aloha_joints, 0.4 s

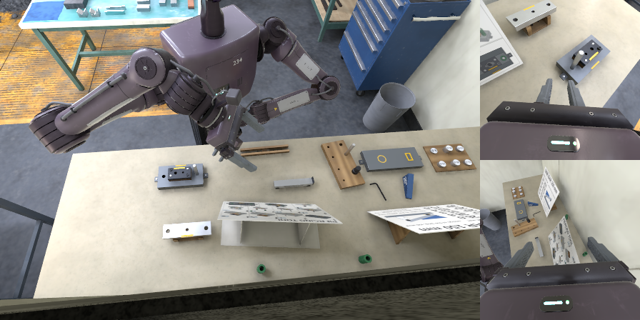R joints 130 66 -79 126 -71 19 -59, 451 -128 1415, 57 49 -65, 69 -72 6, 110. L joints 55 32 -109 131 -19 -44 -111, 204 -111 987, 11 -68 -73, -97 -23 7, 30. Torso joints 860. Base. Camera 682 -342 1922, -38 28 -88, 57 82 2
[0.960, 0.550, -1.894, 2.284, -0.334, -0.766, -1.939, 0.28, 2.269, 1.148, -1.387, 2.198, -1.241, 0.328, -1.027, 1.00, 0.860, 0.000, 0.000, 0.000]

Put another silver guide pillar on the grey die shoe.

[1.015, 0.726, -1.705, 2.431, -0.845, -0.865, -1.259, 0.31, 2.269, 1.149, -1.388, 2.197, -1.242, 0.328, -1.028, 1.00, 0.860, 0.000, 0.000, 0.000]
